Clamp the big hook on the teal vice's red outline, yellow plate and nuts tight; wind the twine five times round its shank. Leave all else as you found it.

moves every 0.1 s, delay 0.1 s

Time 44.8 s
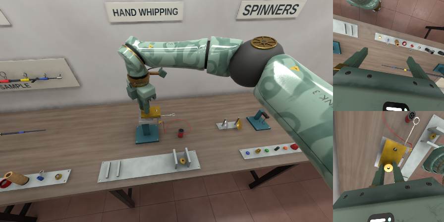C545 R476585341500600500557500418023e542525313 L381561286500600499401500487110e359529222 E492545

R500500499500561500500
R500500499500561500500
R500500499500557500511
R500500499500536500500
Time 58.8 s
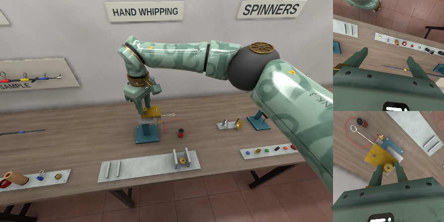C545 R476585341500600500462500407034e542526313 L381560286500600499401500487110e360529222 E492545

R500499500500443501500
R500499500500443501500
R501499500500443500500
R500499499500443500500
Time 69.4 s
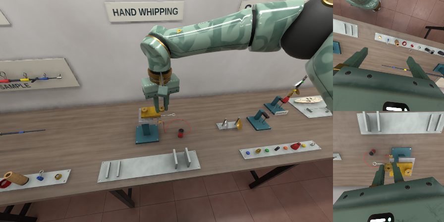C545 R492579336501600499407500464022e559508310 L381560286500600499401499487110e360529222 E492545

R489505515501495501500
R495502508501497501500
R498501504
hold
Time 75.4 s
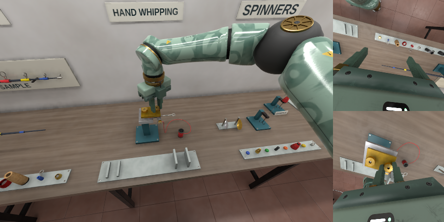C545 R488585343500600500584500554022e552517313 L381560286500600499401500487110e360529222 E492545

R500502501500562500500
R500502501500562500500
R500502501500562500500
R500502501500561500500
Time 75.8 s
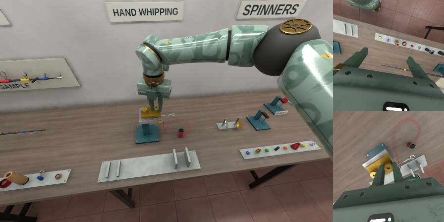C545 R488585343500600500595500469022e553518313 L381560286500600499401500487110e360529222 E492545

R500502501500561500500
R500502501500562500500
R500502501500562500500
R501502501500562500500
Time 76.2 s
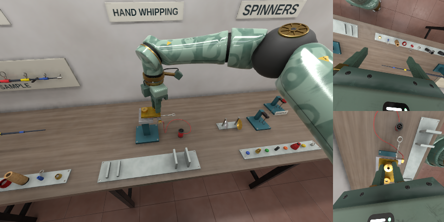C545 R488585343500600500536500407022e553520313 L381560286500600499401500487110e360529222 E492545

R501502500500562500500
R501503500500558500512
R500502500500536500500
R500500500500510500500
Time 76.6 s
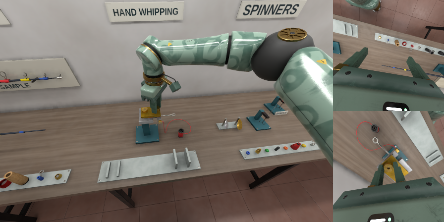C545 R488586343500600500451500413034e554522314 L381560286500600499401500487110e360529222 E492545

R500498499500478500500
R500498499500453500500
R500498500500441500500
R500498500500439500500
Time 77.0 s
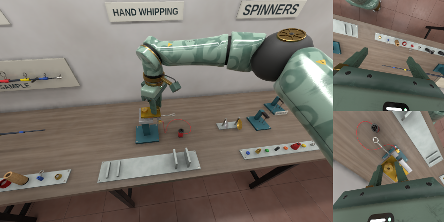C545 R488586343500600500471500404034e553521313 L381560286500600499401500487110e360529222 E492545

R500498500500439500500
R500499499500439500500
R501499499500439500500
R500500499500438500500
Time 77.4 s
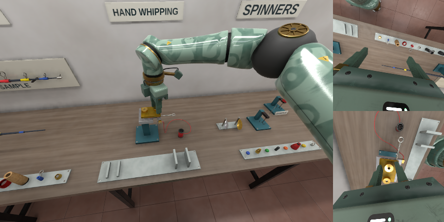C545 R488585343500600500557500418034e553519313 L381560286500600499401500487110e360529222 E492545

R500500500500438501500
R500500500500439501500
R501499500500439500500
R500499499500438500500
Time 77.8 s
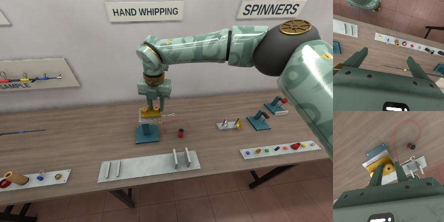C545 R488586343500600500600500493034e553518313 L381560286500600499401500487110e360529222 E492545

R500499500500438500500
R500500500500439500500
R500500500500439501500
R500499499500440501500
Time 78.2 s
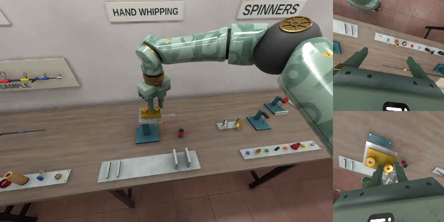C545 R488586343500600500567500574034e552517312 L381560286500600499401500487110e360529222 E492545

R501499499500439500500
R501499500500439500500
R500500500500438500500
R500500500500439500500
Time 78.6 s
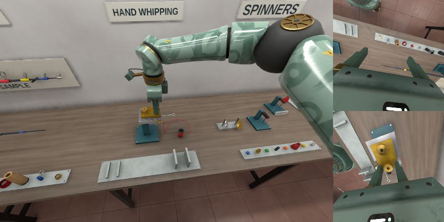C545 R488585343500600500484500599034e552516312 L381560286500600499401500487110e360529222 E492545

R500500499500439500500
R500499499500439500500
R501499499500439500500
R501499500500439500500
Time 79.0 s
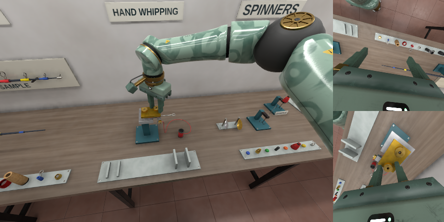C545 R488586343500600500413500549034e551515312 L381560286500600499401500487110e360529222 E492545

R500499500500439500500
R500499500500443500500
R500500499500463500500
hold
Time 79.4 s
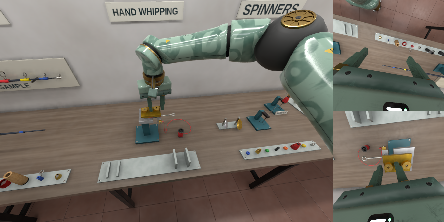C545 R488585343500600500406500465034e551515312 L381560286500600499401500487110e360529222 E492545

hold
hold
R500499500500500500466
hold
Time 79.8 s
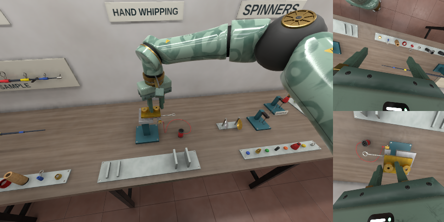C545 R488585343500600500411500454034e552515312 L381560286500600499401500487110e360529222 E492545

hold
hold
R501499499500514500500
R501500499500537500500
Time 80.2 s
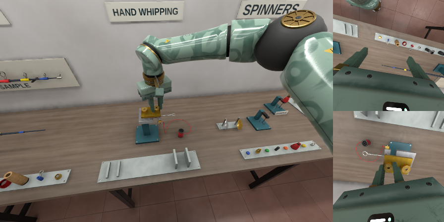C545 R488585343500600500410500456023e551515312 L381560286500600499401500487110e360529222 E492545

R500500499500554500500
R500500499500560500500
R500500499500561500500
R500500499500561500500
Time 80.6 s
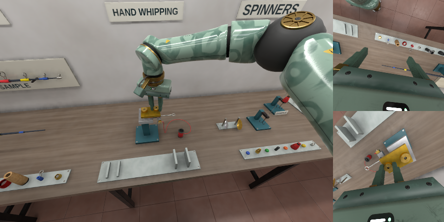C545 R488585343500600500405500531022e551515312 L381560286500600499401500487110e359529222 E492545

R500500500500561500500
R500500500500562500500
R499500500500561500500
R499500500500561500500
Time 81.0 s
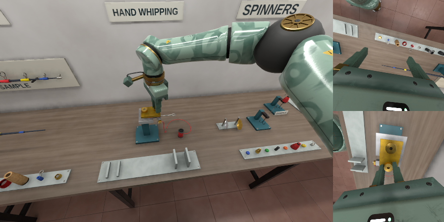C545 R488586343500600500465500594022e552516312 L381560286500600499401500487110e359529222 E492545

R499500500500561500500
R499500500500561500500
R499500501500562500500e499500500
R499500501500561500500
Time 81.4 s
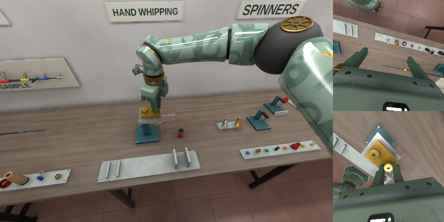C545 R488586343500600500551500586022e552517312 L381560286500600499401500487110e359529222 E492545

R499500501500561500500
R499500501500561500500
R500500501501561500500
R500500501501561500500
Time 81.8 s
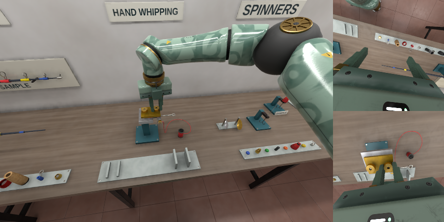C545 R488586342500600499599500514022e552517313 L381560286500600499401500487110e359529222 E492545

R500500502500561500500
R500500501500562499500
R500500501500561499500
R500500501500561499500
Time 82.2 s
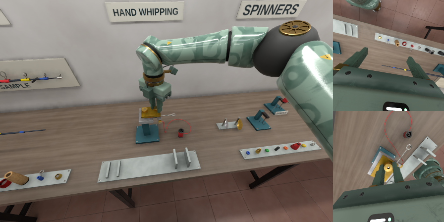C545 R488586343500600500572500431022e553518313 L381560286500600499401500487110e360529222 E492545

R501500501500561499500
R501500501500562500500
R501500501500561500500
R501500500500561499500
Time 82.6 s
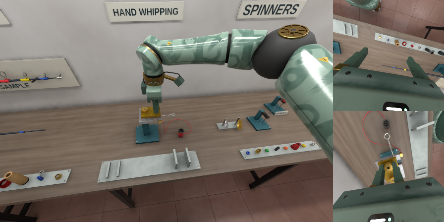C545 R488586343500600500491500400022e553520313 L381560286500600499401500487110e360529222 E492545

R501500500500548499512
R501500500500524500500
hold
hold
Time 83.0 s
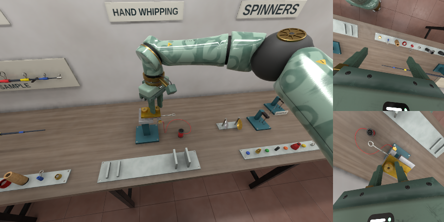C545 R488586343500600500440500420034e553521313 L381560286500600499401500487110e360529222 E492545

R500499499500486500500
R500498499500463500500
R500498500500445500500
R500498500500439500500
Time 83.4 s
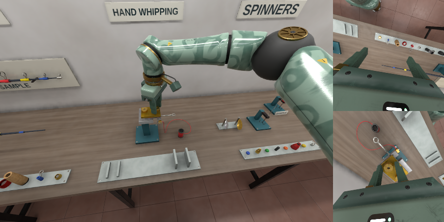C545 R488585343500600500472500404034e554521313 L381560286500600499401500487110e360529222 E492545

R500499499500439500500
R500499499500439500500
R500499500500439500500
R500499500500439500500
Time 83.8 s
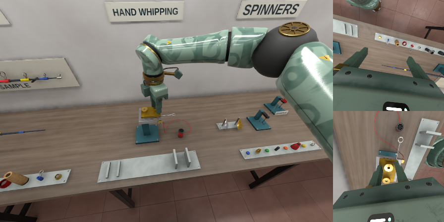C545 R488585343500600500557500418034e553519313 L381560286500600499401500487110e360529222 E492545

R501500500500439501500
R501500499500438501500
R500499499500438500500
R500499500500439500500
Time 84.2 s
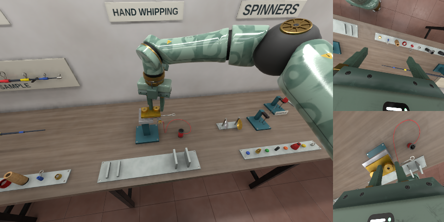C545 R488585343500600500600500494034e553518313 L381560286500600499401500487110e359529222 E492545

R500499500500439500500
R501499500500439501500
R500499499500439501500
R500500500500439500500
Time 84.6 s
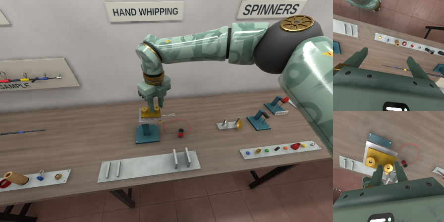C545 R488585343500600500567500574034e552517312 L381560286500600499401500487110e360529222 E492545

R500500499500439500500
R500500499500438500500
R501499500500438501500
R501499500500439501500
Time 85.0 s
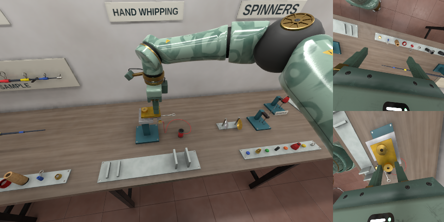C545 R488585343500600500484500599034e552516312 L381560286500600499401500487110e360529222 E492545

R500499500500440500500
R500500499500439500500
R500500499500439500500
R501499500500439500500
